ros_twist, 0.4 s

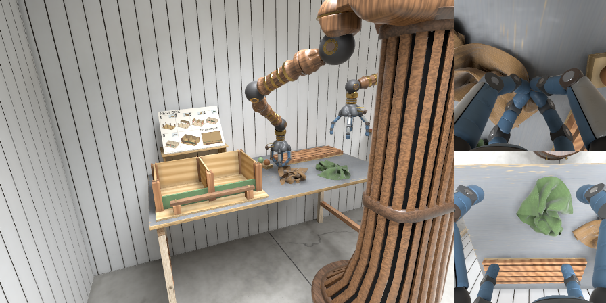R 481 -222 278, 0 0 -100, 72 69 0, 180, tips 0 -99 179, 100 0 179, 0 100 179, -100 0 179. L 678 150 61, 0 0 -100, 60 80 0, 7, tips 0 13 173, 9 -3 172, 0 -13 172, -11 2 172. Base. Camera -762 952 683, 92 -27 -30, -30 -95 -7

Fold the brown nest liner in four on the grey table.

right_twist: {linear: {x: 0.000, y: 0.000, z: 0.000}, angular: {x: 0.00, y: 0.00, z: 0.00}}
right_gripper: {position: 0.181}
right_thumb: {thumb_x: 0.000, thumb_y: 0.000, thumb_z: 0.000}
right_index: {index_x: 0.000, index_y: 0.000, index_z: 0.000}
right_middle: {middle_x: 0.000, middle_y: 0.000, middle_z: 0.000}
right_ring: {ring_x: 0.000, ring_y: 0.000, ring_z: 0.000}
left_twist: {linear: {x: 0.000, y: -0.001, z: 0.018}, angular: {x: 0.00, y: 0.00, z: 0.00}}
left_gripper: {position: 0.000}
left_thumb: {thumb_x: 0.000, thumb_y: 0.000, thumb_z: 0.000}
left_index: {index_x: 0.000, index_y: 0.000, index_z: 0.000}
left_middle: {middle_x: 0.000, middle_y: 0.000, middle_z: 0.000}
left_ring: {ring_x: 0.000, ring_y: 0.000, ring_z: 0.000}
cmd_vel: {linear: {x: 0.000, y: 0.000}, angular: {z: 0.000}}
